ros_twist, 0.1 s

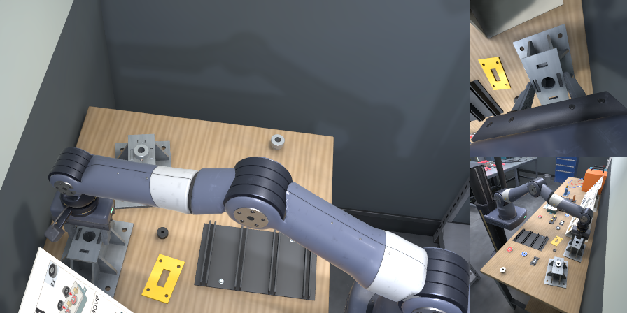R 712 -89 910, -1 2 -100, 100 -4 -1, 59. Base. Camera 413 516 2092, 2 -58 -81, -99 -11 6

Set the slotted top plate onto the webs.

twist: {linear: {x: -0.002, y: 0.002, z: -0.030}, angular: {x: 0.00, y: 0.00, z: 0.00}}
gripper: {position: 0.050}
cmd_vel: {linear: {x: 0.000, y: 0.000}, angular: {z: 0.00}}
